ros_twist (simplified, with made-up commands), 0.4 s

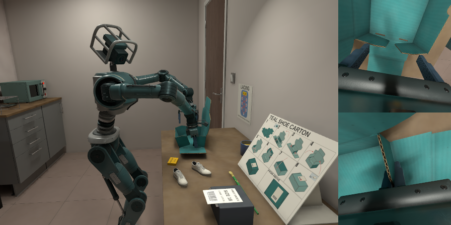R 515 -119 18, 16 -1 -99, -8 -100 0, 3. L 498 96 116, -1 0 -100, -100 8 1, 108. Base. Camera 296 -1334 507, 5 97 -22, 100 -6 -3

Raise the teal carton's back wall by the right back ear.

right_twist: {linear: {x: 0.000, y: 0.000, z: 0.000}, angular: {x: 0.00, y: 0.00, z: 0.00}}
right_gripper: {position: 0.000}
left_twist: {linear: {x: 0.004, y: -0.001, z: -0.004}, angular: {x: 0.00, y: 0.00, z: 0.00}}
left_gripper: {position: 0.108}
cmd_vel: {linear: {x: 0.000, y: 0.000}, angular: {z: 0.000}}
